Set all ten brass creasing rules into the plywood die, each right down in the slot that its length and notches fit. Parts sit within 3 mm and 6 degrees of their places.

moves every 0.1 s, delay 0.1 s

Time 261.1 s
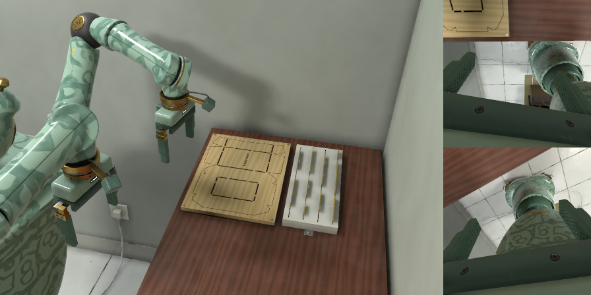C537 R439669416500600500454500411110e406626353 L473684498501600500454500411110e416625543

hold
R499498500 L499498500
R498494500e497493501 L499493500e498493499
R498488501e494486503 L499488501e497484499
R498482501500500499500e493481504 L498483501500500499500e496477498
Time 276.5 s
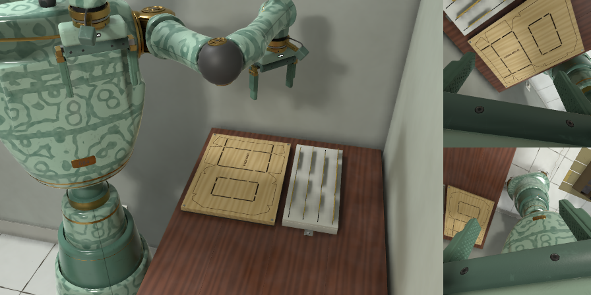C537 R444617453500600500407500463110e373572443 L534668538499600500417499445110e500612474

hold
hold
L507508493500502500460
L515517486500504500460
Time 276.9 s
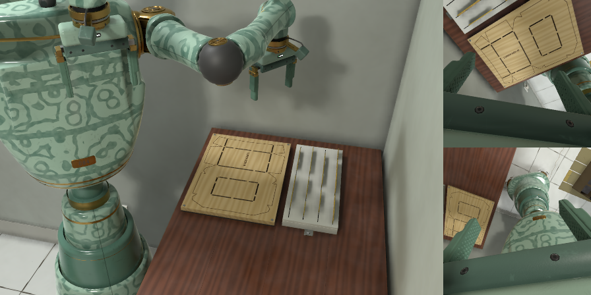C537 R444616453500600500407500463110e373572443 L535668538500600500418500443105e500612475

L523526478500508500460
L529532473500512499460
L530536471500516500500
L529537471500518500500
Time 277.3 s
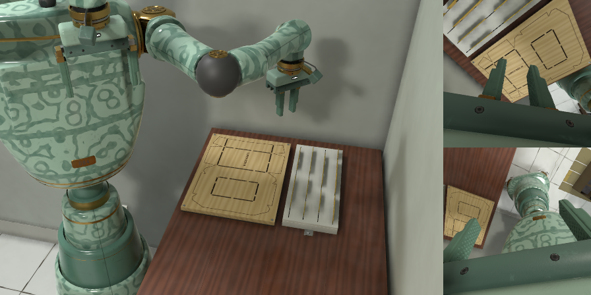C537 R444617453500600500407500463110e373572443 L545681528500600500411500455030e499618473

L528538472499519499500
L528540473499520499500
L527542474500520499500
L526543476500520499500
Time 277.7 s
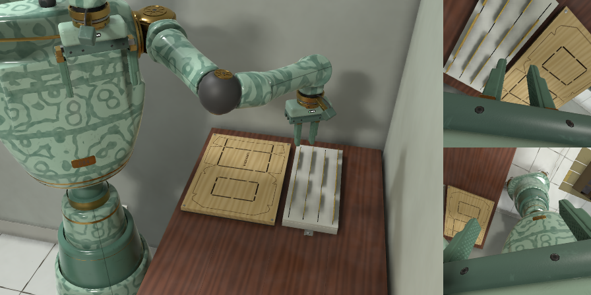C537 R444616453500600500407500463110e373572443 L558698516500600500402500482030e499630474

L523545478499520500500e508528510
L521546480499520500500e510529513
L517546484500517499500e507530514
L513544488500514499500e505530515
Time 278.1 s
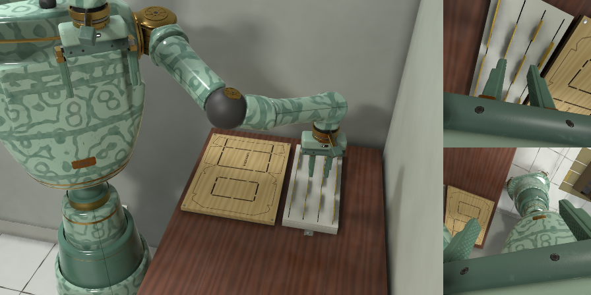C537 R444617453500600500407500463110e373572443 L567718506499600500401499511030e503643478

L508538493500509499500e504525514
L504531497499505499500e502520511
L502523500
L500517501
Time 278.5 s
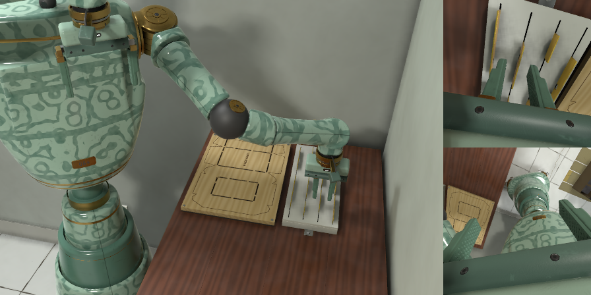C537 R444617453500600500407500463110e373572443 L570734503499600499403499522030e505653484

L499509500
hold
hold
hold
hold
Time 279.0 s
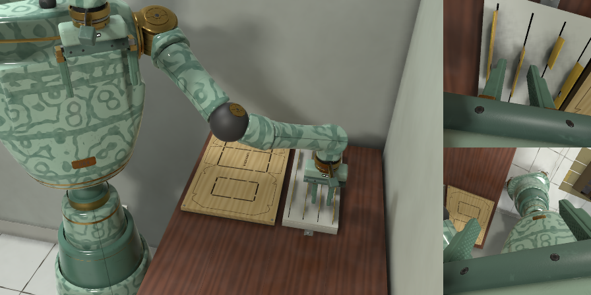C537 R444616453500600500407500463110e373572443 L570737503500600499403500522030e505656486

L499501500500501500484
L498502500500501501470
L498502501
hold
hold
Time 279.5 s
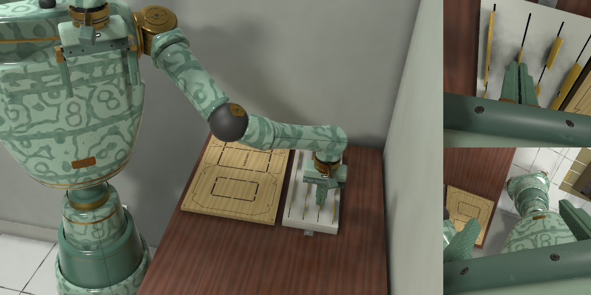C537 R444616453500600500407500463110e373572443 L569738503499600499403499523001e505657486

L500499500
L500493500
L500486501
L496481501
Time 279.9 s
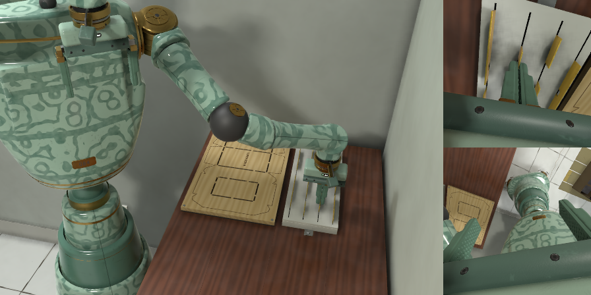C537 R444617453500600500407500463110e373572443 L570736503499600499403499523001e505656485

L491480503
L481483506
L470488509
L459494513
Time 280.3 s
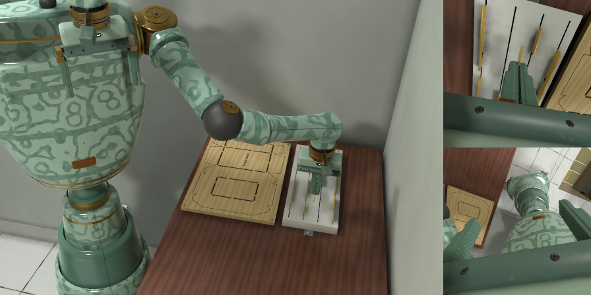C537 R444617453500600500407500463110e373572443 L564729505499600499403500523001e501652481

L451498515
L447501517500500500500
L447502517e469500487
L451505516
